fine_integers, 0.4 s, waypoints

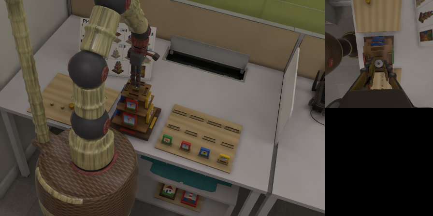R 485 133 280, -2 0 -100, 96 29 -2, 25. Base. Camera -556 -586 1454, 60 33 -73, 56 -82 9
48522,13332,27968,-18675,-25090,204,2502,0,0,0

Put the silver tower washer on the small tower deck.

48447,13286,26827,-18697,-25119,225,1538,1,1,0
